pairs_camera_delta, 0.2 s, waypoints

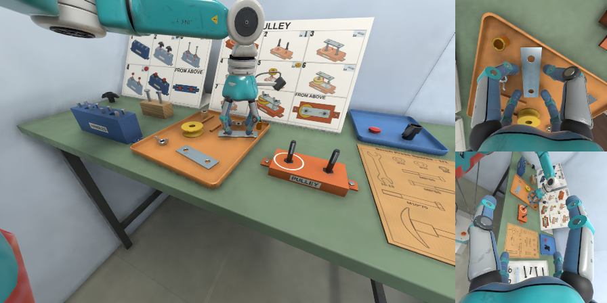R 333 -49 -97, -59 -6 81, 75 -40 52, 126, tips 0 -73 123, 72 0 123, 0 72 123, -72 0 123. L 29 -67 440, 0 82 57, 68 42 -60, 54, tips 0 33 123, 34 0 123, 0 -34 123, -34 0 123. Base. Head 35 34. Camera 222, 0 -83 -56

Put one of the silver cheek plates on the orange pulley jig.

R: position x=+1 y=+0 z=+0 | L: position x=+0 y=+12 z=+8 rotation rx=-0.3 ry=-0.6 rz=+0.0 grip=-11 thumb thumb_x=+0 thumb_y=-6 thumb_z=+0 index index_x=-5 index_y=+0 index_z=+0 middle middle_x=+0 middle_y=+6 middle_z=+0 ring ring_x=+5 ring_y=+0 ring_z=+0
